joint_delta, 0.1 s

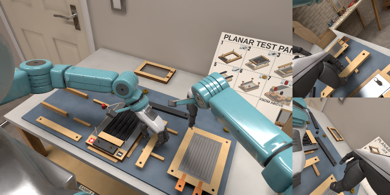R joints 98 57 -89 110 68 -60 38, 550 -225 112, 0 0 -100, 94 34 0, 36, tips 15 8 124, 21 85 125, 6 34 78. L joints 84 4 -85 80 86 -55 -20, 450 -135 33, 0 -1 -100, 2 100 -1, 20, tips 16 -30 124, 21 -65 125, 4 -64 126. Torso joints 268. Base. Camera 64 -313 614, 66 35 -67, 47 -88 0

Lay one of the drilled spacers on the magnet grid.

R500500500500500500500501t500500500i500500500m500500500 L505501504503503495504485t500484495i500509497m500506497
